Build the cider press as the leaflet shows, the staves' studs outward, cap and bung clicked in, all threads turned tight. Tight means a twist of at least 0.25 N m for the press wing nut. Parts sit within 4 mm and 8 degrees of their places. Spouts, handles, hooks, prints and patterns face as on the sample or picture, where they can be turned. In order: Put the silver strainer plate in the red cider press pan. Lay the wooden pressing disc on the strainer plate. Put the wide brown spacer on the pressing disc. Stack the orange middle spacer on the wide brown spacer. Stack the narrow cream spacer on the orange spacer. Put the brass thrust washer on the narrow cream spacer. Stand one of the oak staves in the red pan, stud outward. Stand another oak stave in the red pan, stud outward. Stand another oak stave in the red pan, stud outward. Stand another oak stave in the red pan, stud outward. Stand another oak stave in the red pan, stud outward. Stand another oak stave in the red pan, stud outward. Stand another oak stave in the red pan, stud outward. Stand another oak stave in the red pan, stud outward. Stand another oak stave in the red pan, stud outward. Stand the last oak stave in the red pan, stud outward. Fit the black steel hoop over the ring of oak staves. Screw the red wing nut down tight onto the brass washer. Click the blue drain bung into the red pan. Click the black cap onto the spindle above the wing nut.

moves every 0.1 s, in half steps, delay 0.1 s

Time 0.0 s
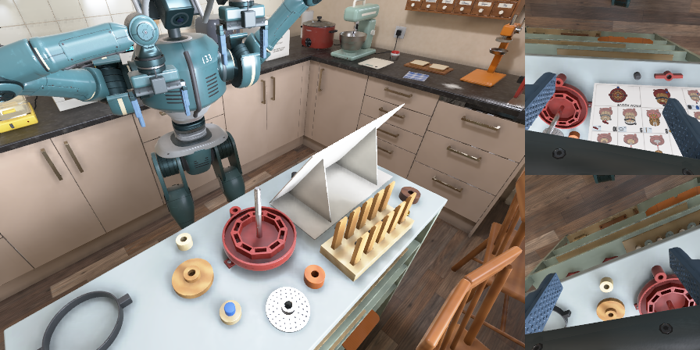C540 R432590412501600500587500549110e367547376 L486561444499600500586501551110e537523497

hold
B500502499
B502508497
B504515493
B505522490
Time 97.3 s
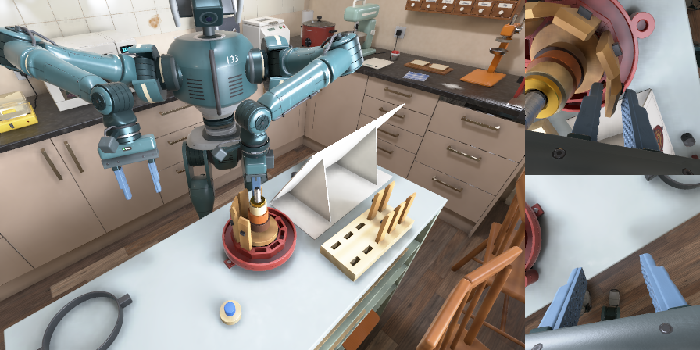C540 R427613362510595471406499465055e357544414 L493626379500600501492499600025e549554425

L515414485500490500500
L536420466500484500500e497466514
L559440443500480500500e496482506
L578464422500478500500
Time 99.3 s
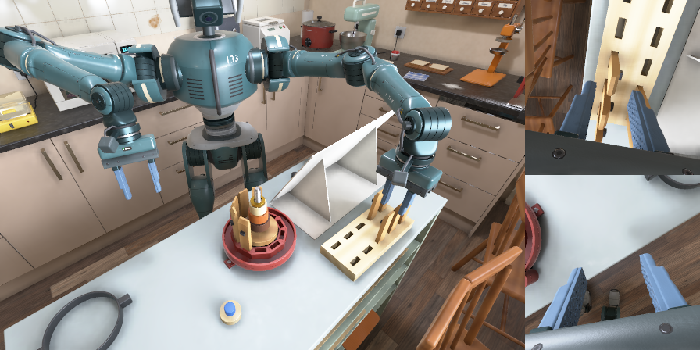C540 R427613362510595471406499465055e357544414 L575623359501600501438500578034e564563433

L500500500
L500510500500500500488
L500526500
L500540500
L500546500
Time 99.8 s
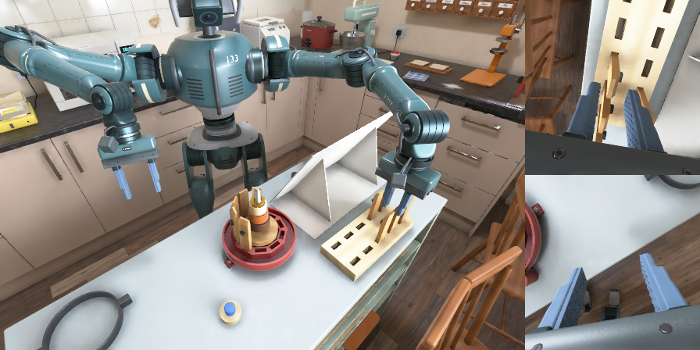C540 R427613362510595471406499465055e357544414 L575627359501600501438500578022e564566433

L500542500
L500534500
L500522500
hold
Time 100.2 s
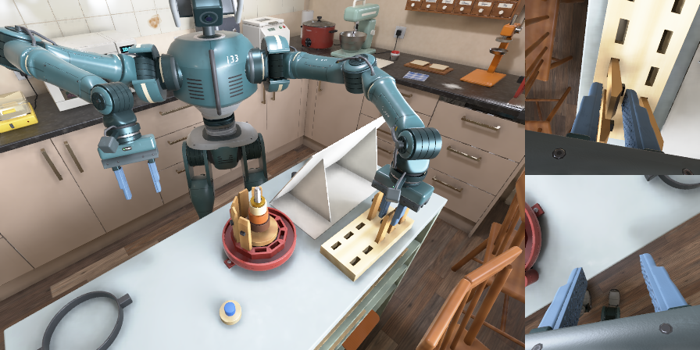C540 R427613362510595471406499465055e357544414 L575635359501600501438500578022e565569432

hold
hold
L500500500500500500478
hold
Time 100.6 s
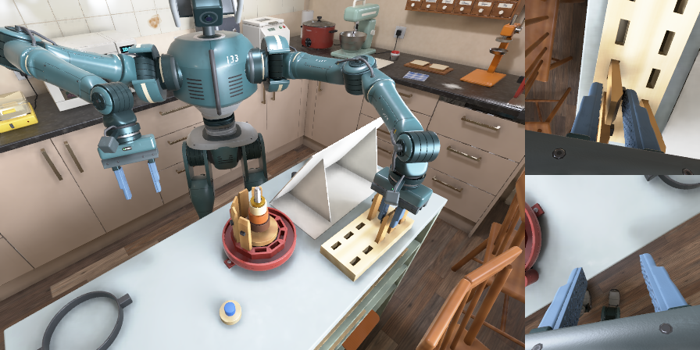C540 R427613362510595471406499465055e357544414 L575636359501600501438500578017e565569432

hold
hold
hold
hold
L500488500
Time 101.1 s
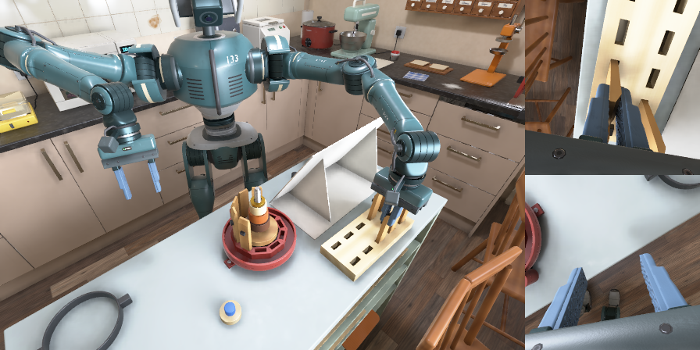C540 R427613362510595471406499465055e357544414 L575636359500600501438499578009e565569432

L500470500
L496458500498494500500
L486458497498486500500
L466464494500470500500
